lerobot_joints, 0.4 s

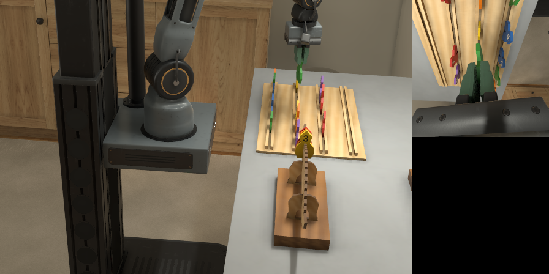R joints -26 8 108 1 64 104, 420 175 207, 0 1 -100, -98 -20 0, 6. Torso joints 397. Base. Camera 299 -1675 888, -7 89 -46, 100 9 2
{"j1.pos": -25.6, "j2.pos": 8.3, "j3.pos": 107.8, "j4.pos": 0.6, "j5.pos": 63.6, "j6.pos": 103.7, "grip.pos": 6, "t1.pos": 396.9, "forward.pos": 0.0, "left.pos": 0.0, "turn_left.pos": 0.0}

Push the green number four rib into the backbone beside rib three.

{"j1.pos": -13.2, "j2.pos": 1.3, "j3.pos": 114.2, "j4.pos": 0.3, "j5.pos": 64.3, "j6.pos": 73.6, "grip.pos": 0, "t1.pos": 396.9, "forward.pos": 0.0, "left.pos": 0.0, "turn_left.pos": 0.0}
